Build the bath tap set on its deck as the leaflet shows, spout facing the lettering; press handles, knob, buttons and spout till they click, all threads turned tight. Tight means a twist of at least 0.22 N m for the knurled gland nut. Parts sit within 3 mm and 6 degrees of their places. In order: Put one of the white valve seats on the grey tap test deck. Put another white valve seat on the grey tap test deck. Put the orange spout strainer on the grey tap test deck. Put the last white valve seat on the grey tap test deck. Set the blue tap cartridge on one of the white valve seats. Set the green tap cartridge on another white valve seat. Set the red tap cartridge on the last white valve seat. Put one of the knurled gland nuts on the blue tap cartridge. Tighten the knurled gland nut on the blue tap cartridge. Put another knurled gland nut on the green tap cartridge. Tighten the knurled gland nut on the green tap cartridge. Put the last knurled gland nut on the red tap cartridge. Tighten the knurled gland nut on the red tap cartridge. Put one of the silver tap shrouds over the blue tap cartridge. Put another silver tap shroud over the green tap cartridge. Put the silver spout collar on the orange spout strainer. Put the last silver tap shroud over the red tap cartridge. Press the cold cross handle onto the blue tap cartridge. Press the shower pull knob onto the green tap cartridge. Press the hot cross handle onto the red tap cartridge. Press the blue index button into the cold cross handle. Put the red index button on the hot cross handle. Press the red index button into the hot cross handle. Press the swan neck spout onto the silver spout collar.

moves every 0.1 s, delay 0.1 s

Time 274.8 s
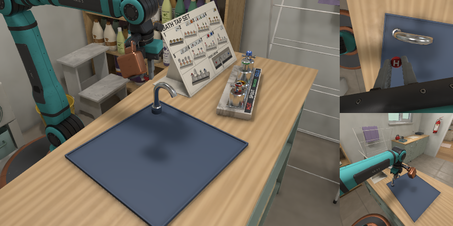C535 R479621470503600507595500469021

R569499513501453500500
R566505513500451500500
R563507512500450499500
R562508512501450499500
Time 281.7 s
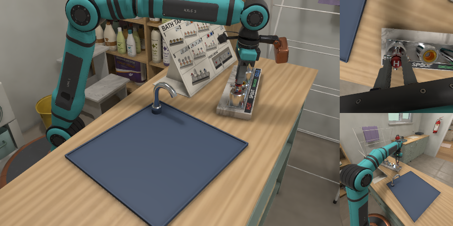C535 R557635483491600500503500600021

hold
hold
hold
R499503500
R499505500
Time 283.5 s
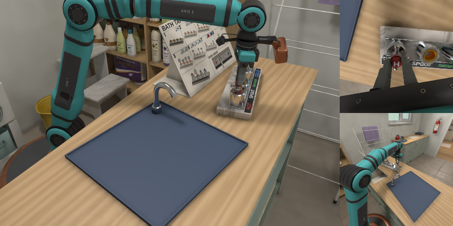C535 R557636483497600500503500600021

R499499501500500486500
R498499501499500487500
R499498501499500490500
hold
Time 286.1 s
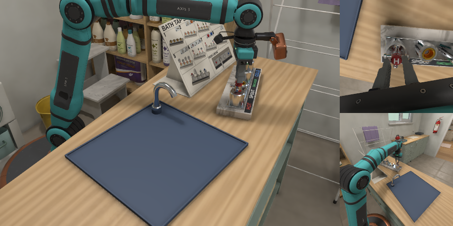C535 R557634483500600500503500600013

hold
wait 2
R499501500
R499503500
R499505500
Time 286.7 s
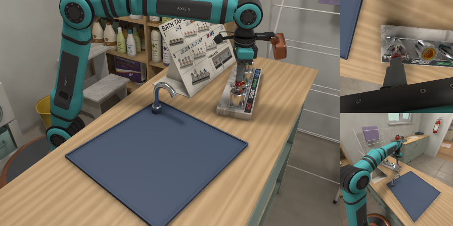C535 R557634483500600500503500600000

R499506501
R499507501
R499508501
hold
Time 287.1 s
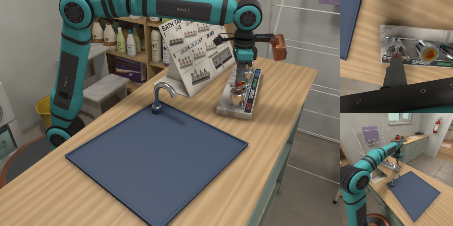C535 R557635483500600500503500600000

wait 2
R499501501
R499495501
R499493501
hold
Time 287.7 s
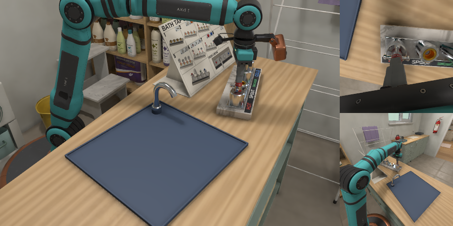C535 R557635483500600500503500600000

hold
hold
hold
hold
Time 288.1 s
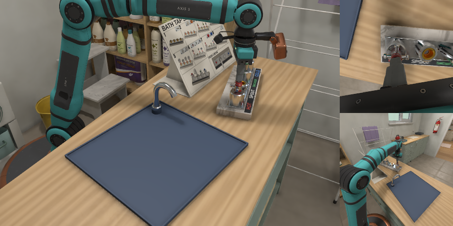C535 R557633483500600500503500600000

R499499500500500500538
hold
hold
hold
hold
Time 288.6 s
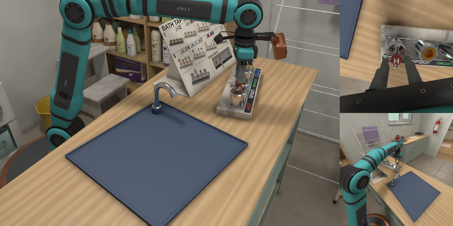C535 R557634483499600500503500600038

hold
R499500501
R499503501
R499505501
R499506501
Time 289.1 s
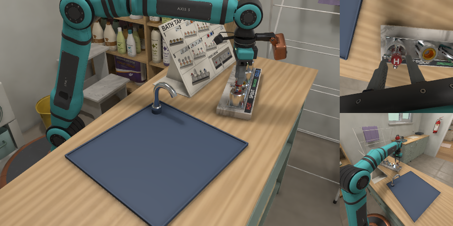C535 R557634483499600500503500600038

R499505501
hold
R499500500
hold
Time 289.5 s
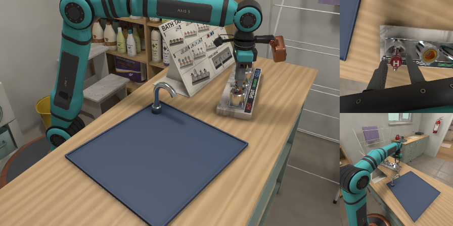C535 R557636483499600500503500600038

hold
R499499501500500500462
R499499501
hold
hold
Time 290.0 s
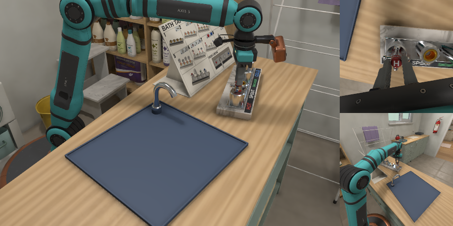C535 R557636483499600500503500600022

hold
hold
R499497501
R499495501
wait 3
R499494501500500499516
hold
hold
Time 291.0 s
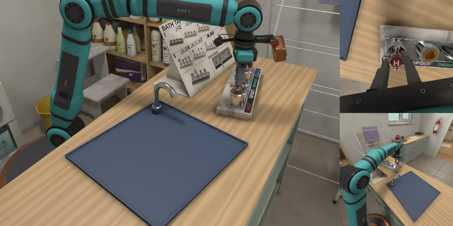C535 R557635483500600500503500600037

hold
R499500500
hold
hold
hold
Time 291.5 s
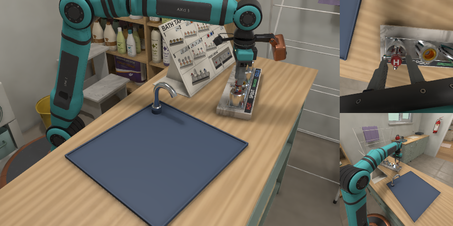C535 R557635483500600500503500600037

R493489500500501500509
R483480500500503500500
R466474499500507500500
R449476499500511500500
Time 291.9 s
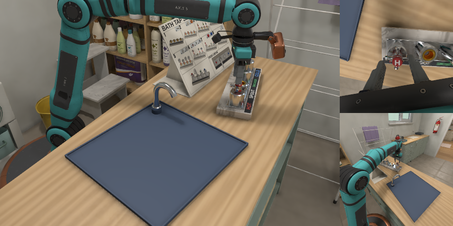C535 R554632482500600500505500600046

R437481499500515501500
R432486499500518501500
R430489498500521501500
R429490498500523501500
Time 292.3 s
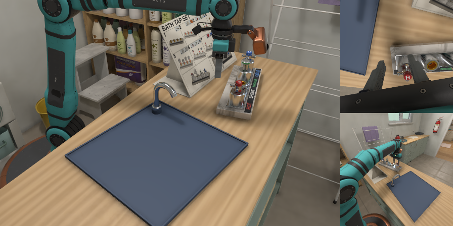C535 R535626482499600500521500598046

R429490498501524501500
R429490499501524501500
R429490498501523501500
R429491499500522502500
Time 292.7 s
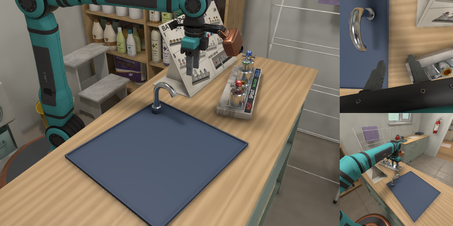C535 R513623481499600502546499589046

R430493498500520502500
R433496498500517501500
R445504499500512501500
R459510499500508501500
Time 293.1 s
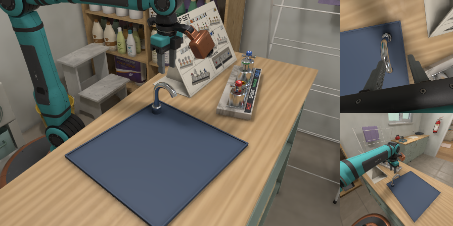C535 R491622481498600502564499577046

R477511500
hold
hold
hold
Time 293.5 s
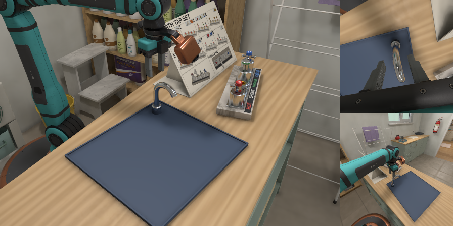C535 R484625481497600503568500574046

hold
R499507498500498500500
R499517496500497500500
R499527496500497500500
R499532498
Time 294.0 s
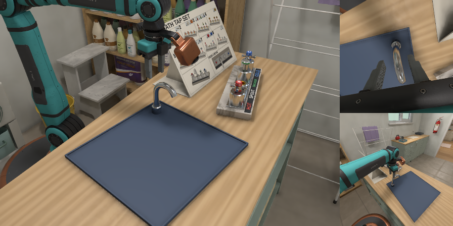C535 R484627480497600503567500575046

R499533500
R499532500
R499530500
R499528500
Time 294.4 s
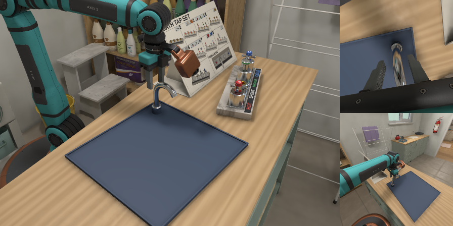C535 R484637480497600503565500576046

R499524500
R499520501
R499513501
hold
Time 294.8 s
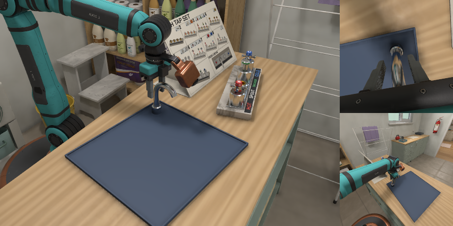C535 R484646480497600503565500576046

hold
hold
hold
R499499500500500499460
R499499500500500499460
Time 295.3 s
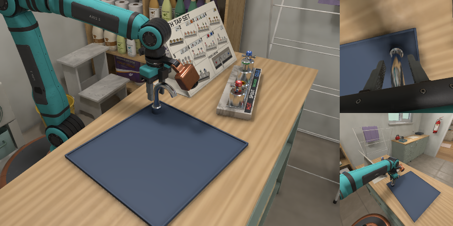C535 R484648480497600502565500576046

R499499500500500500464
hold
hold
hold
